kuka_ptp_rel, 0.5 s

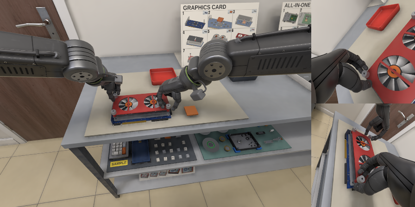R joints 132 48 -125 124 103 -40 15, 436 -96 65, -1 -2 -100, 58 82 -2, 22, tips 13 22 105, 20 55 105, 6 58 105, -8 34 54, -18 34 48. L joints 131 33 -126 114 81 -52 72, 513 84 65, -2 1 -100, -98 22 2, 22, tips 12 -22 104, 20 -57 105, 5 -57 105, -8 -34 53, -18 -32 49. Torso joints 534. Base. Camera 131 -11 387, 70 -10 -70, -14 -99 0

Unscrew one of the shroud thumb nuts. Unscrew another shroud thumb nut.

R: PTP_REL {A1 1.30, A2 -17.35, A3 4.98, A4 2.19, A5 -9.64, A6 -32.17, A7 74.58}
R: GRIP(21.1)
R: SET_thumb({thumb_x 0.1, thumb_y 1.5, thumb_z 0.0})
R: SET_index({index_x 0.3, index_y -1.9, index_z -0.6})
R: SET_middle({middle_x -1.0, middle_y -2.3, middle_z 0.1})
R: SET_ring({ring_x 0.0, ring_y 0.0, ring_z 1.0})
R: SET_little({little_x -0.1, little_y -0.3, little_z 1.1})
L: PTP_REL {A1 -21.41, A2 4.74, A3 22.81, A4 -19.13, A5 39.60, A6 -13.27, A7 -92.66}
L: GRIP(21.5)
L: SET_thumb({thumb_x -0.3, thumb_y -2.2, thumb_z 0.1})
L: SET_index({index_x 0.0, index_y -1.1, index_z -0.1})
L: SET_middle({middle_x 0.0, middle_y 1.0, middle_z 0.1})
L: SET_ring({ring_x 0.2, ring_y 0.2, ring_z 1.5})
SET_base({forward 0.3, left 0.0, turn_left 0.00})
